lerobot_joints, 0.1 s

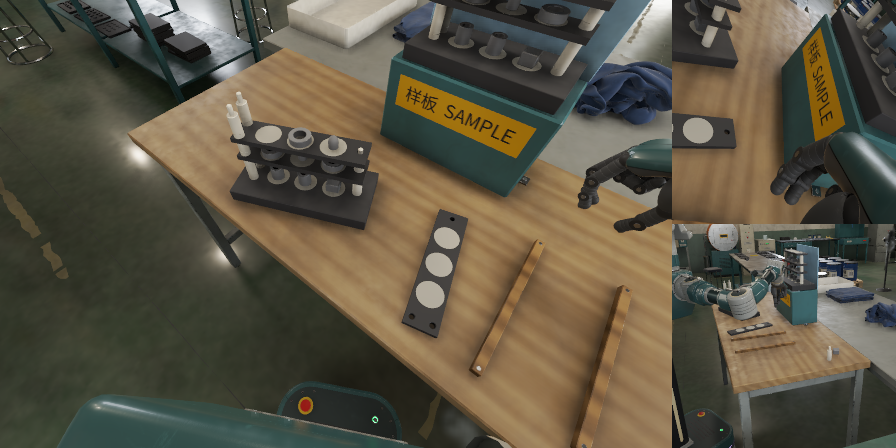R joints 103 94 -88 118 105 -69 -13, 418 -327 177, -2 0 -100, 80 60 -2, 33, tips 15 23 124, 24 71 126, 6 71 125, -10 40 66, -22 39 60. Torso joints 615. Base. Camera 121 7 504, 54 10 -83, 17 -99 0
{"j1.pos": 103.1, "j2.pos": 94.1, "j3.pos": -87.6, "j4.pos": 117.5, "j5.pos": 104.7, "j6.pos": -69.1, "j7.pos": -13.2, "grip.pos": 35, "thumb_x.pos": 14.9, "thumb_y.pos": 22.6, "thumb_z.pos": 124.1, "index_x.pos": 23.7, "index_y.pos": 70.7, "index_z.pos": 125.6, "middle_x.pos": 6.4, "middle_y.pos": 70.7, "middle_z.pos": 125.2, "ring_x.pos": -10.0, "ring_y.pos": 40.1, "ring_z.pos": 66.2, "little_x.pos": -21.6, "little_y.pos": 38.7, "little_z.pos": 59.7, "t1.pos": 615.3, "forward.pos": 0.0, "left.pos": 0.0, "turn_left.pos": 0.0}

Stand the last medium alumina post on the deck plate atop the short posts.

{"j1.pos": 101.4, "j2.pos": 99.5, "j3.pos": -86.8, "j4.pos": 113.9, "j5.pos": 103.9, "j6.pos": -69.3, "j7.pos": -15.6, "grip.pos": 35, "thumb_x.pos": 15.1, "thumb_y.pos": 22.1, "thumb_z.pos": 124.2, "index_x.pos": 23.7, "index_y.pos": 70.5, "index_z.pos": 125.5, "middle_x.pos": 6.3, "middle_y.pos": 71.4, "middle_z.pos": 125.2, "ring_x.pos": -10.0, "ring_y.pos": 40.1, "ring_z.pos": 66.2, "little_x.pos": -21.4, "little_y.pos": 38.6, "little_z.pos": 59.7, "t1.pos": 615.3, "forward.pos": 0.0, "left.pos": -0.1, "turn_left.pos": 0.0}
